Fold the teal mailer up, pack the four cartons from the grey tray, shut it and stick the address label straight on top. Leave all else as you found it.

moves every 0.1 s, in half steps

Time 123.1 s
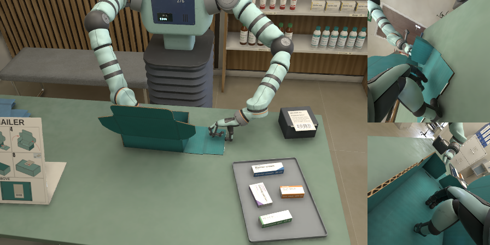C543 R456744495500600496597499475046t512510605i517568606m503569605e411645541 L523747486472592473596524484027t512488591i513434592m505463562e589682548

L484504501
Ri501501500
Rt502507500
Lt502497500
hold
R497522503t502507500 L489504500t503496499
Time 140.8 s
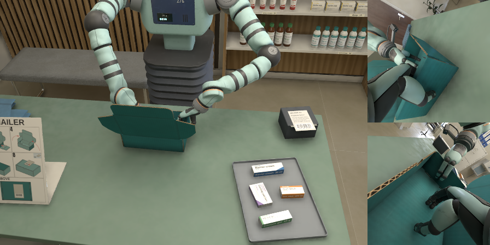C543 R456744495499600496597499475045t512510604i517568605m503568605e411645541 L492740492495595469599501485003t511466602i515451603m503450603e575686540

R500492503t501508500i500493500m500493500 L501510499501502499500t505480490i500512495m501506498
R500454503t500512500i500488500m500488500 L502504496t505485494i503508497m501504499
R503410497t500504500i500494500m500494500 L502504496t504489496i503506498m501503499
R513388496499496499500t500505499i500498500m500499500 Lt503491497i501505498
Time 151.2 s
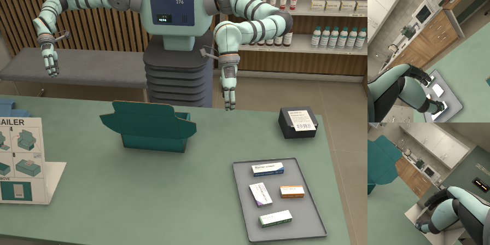C543 R366683523517591463509461408035t513515604i518563605m504563605e349658633 L525676457500600500490500600050t513492605i517429605m504429605e578646530

R469462567511496509500e508468550
R479462560508492509500e507468543
R487458553507490507500e508460536 Le499498499
R495460548507490507500e509460527
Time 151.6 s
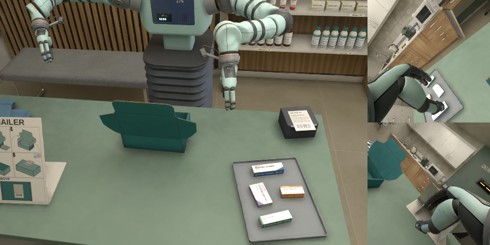C543 R360675536513594469516467407035t513515604i518563605m504563605e351651643 L525676457500600500490500600050t513492605i517429605m504429605e578645530

R501460540507488507500e508466523
R504462534505486509500e506468516
R507468531504488507500e507472513
R509472527504490504500e507474513
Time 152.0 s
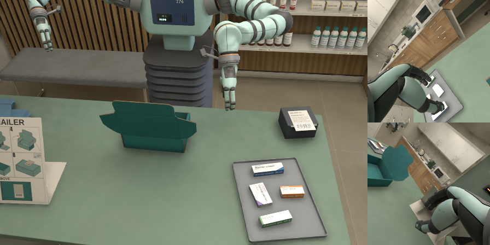C543 R360669543510596473525472408035t513515604i518563605m504563605e353645648 L525676457500600500490500600050t513492605i517429605m504429605e578645530

R508474520503490503500e505476509
R508480514503492503500e503484503
R507486510501494501500e501488499
R505490506e501490501
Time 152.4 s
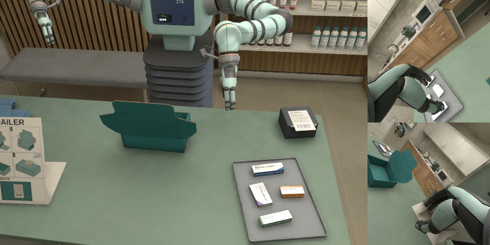C543 R361664547509597476532474409035t513515604i518563605m504563605e354641650 L525675457500600500490500600050t513492605i517429605m504429605e578645530

hold
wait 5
R503496503
hold
hold
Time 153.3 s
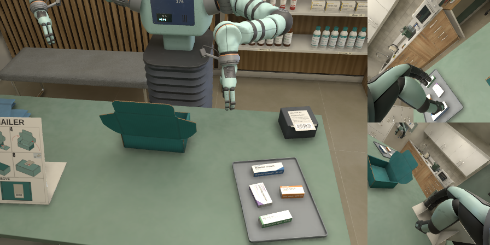C543 R362664547509597476533474409035t513515604i518563605m504563605e354641650 L525675457500600500490500600050t513492605i517429605m504429605e578645530

B500501500
B502508501
R504496502 B506522502
R511494498500500503500 B509536503
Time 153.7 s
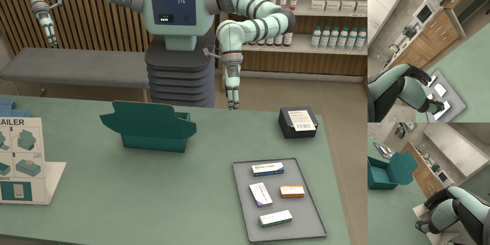C543 R366665545510596475533473409035t513515604i518563605m504563605e358640647 L530674456501600500490501600050t513492605i517429605m504429605e583645529

B512546504
B513552504
B513552504
B512547504
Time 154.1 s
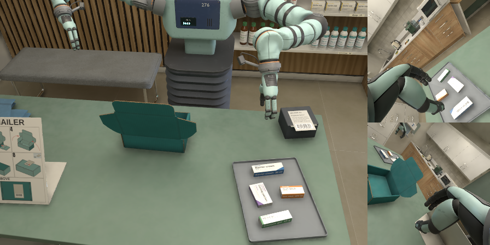C543 R392663533509597476535475410035t513515604i518563605m504563605e378640637 L557676445499600500489500599050t513492605i517429605m504429605e604645521

B510538504
B506524503
B503510501
hold
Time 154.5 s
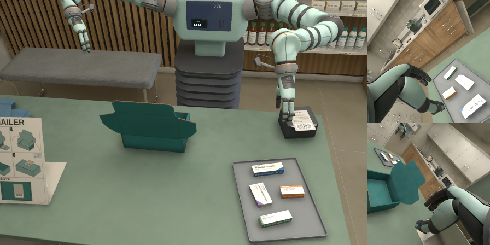C543 R400663529509597476535474410035t513515604i518563605m504563605e389641632 L566676442499600500488500599050t513492605i517429605m504429605e616645517

hold
hold
hold
hold
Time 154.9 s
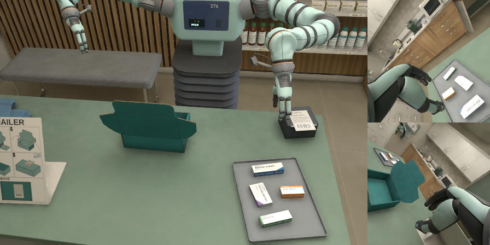C543 R398664529510597476535474410035t513515604i518563605m504563605e389641631 L564675443500600500488500599050t513492605i517429605m504429605e615645517

hold
hold
R498498504
hold
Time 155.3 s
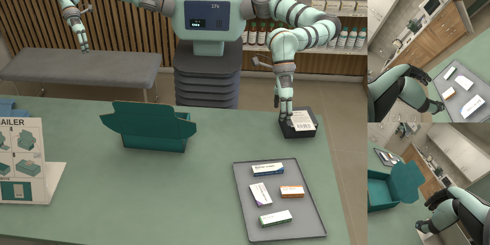C543 R399664529509597476535474410035t513515604i518563605m504563605e389641631 L564675443500600500488500599050t513492605i517429605m504429605e616645517

hold
Le504472504
Le504444507
Re499502499 Le500434508
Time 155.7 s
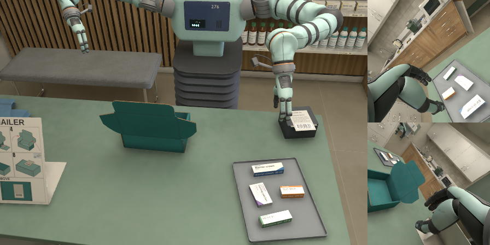C543 R399664529509597476535474410035t513515604i518563605m504563605e389641631 L564676443500600500488500599050t513492605i517429605m504429605e616639517

Re499502499 Le494434508
Le488436508
Re501494499 Le487444507
L501496501e481446506
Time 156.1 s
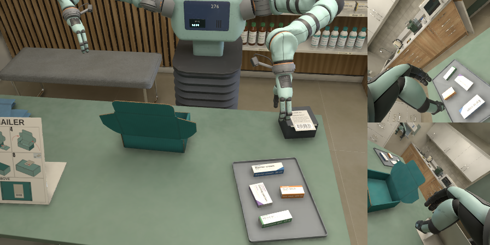C543 R398664529509597476535474410035t513515604i518563605m504563605e388641631 L564675443500600500488500599050t513492605i517429605m504429605e614625520

Le476444506
Le473444509
Le468444510
Le464448508
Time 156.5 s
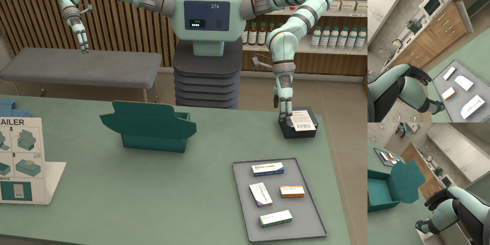C543 R399664529509597476535474410035t513515604i518563605m504563605e389641631 L564676443500600500488500599050t513492605i517429605m504429605e609613522

Le473464506
hold
L504498502
hold
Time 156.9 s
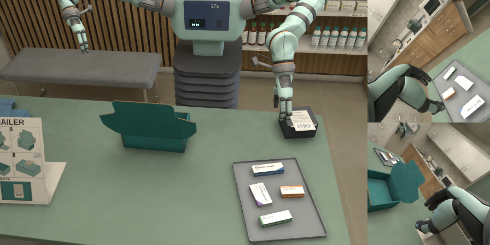C543 R398664529509597476535474410035t513515604i518563605m504563605e389640631 L564675443500600500488500599050t513492605i517429605m504429605e605608522

hold
hold
R501504501e499518496 L500504503e504514496
R501516501e496540493 L501516501e512532492
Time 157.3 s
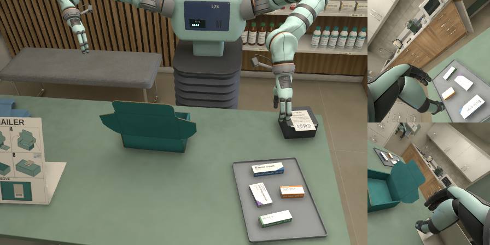C543 R399665529509597476535474410035t513515604i518563605m504563605e388642631 L564677443500600500488500599050t513492605i517429605m504429605e606609522

R501526501e496556490 L503528500e516548491
R503534500e496564490 L503538500e516556491
R501544499e498570489 L503548500e516562488
R503544500e498564491 L501546501e515558489
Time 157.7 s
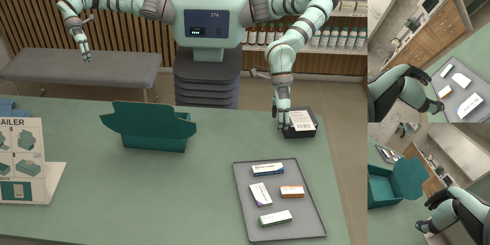C543 R398675528509597476535474410035t513515604i518563605m504563605e388656629 L564687442500600500488500599050t513492605i517429605m504429605e609621520

R503538503500500500500e499556493 L503538503501500501500e512552489
R501532504e499550493 L503532503e509546492
R503532503e499550490 L503534503e507548490
R501536501e499556490 L501538501e510554491
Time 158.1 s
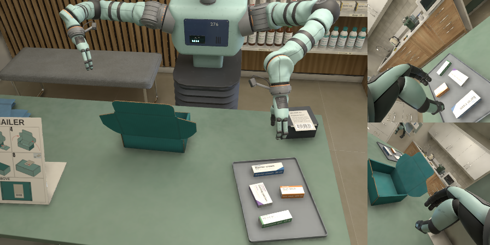C543 R398683529509597476535474410035t513515604i518563605m504563605e388668628 L564696442500600501488499599050t513492605i517429605m504429605e612632518

R503540500501500499500e499560490 L501542501e510558488
R501540501e499556490 L503540500501500499500e512556489
R501534501e500550492 L501536501e509550489
R503532503e500546492 L503532503e507546490
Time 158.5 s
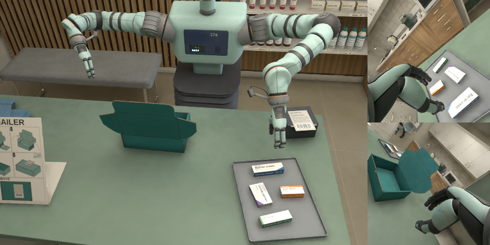C543 R398692528510597477535475410035t513515604i518563605m504563605e388681627 L564704442500600501488499599050t513492605i517429605m504429605e615644516

R503534503e500550492 L503536503e510550491
R501530501e500546492 L501532501e510550491
R501532501e500544492 L501532501e507548490
R501538501e502552490 L501538501e509556489
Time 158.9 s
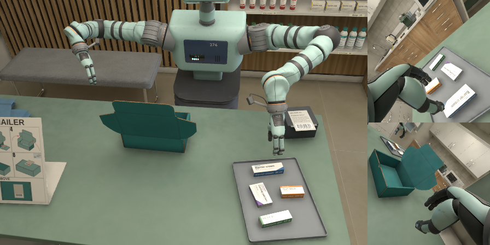C543 R398700528510597477535475410035t513515604i518563605m504563605e388691626 L564712442500600501488499599050t513492605i517429605m504429605e617655514

R501540501e502558490 L501540501e512562489
R503540503e502558490 L501540501e513564488
R503534503e502552490 L503534503e512558489
R501534504e503550492 L501534504e512558489
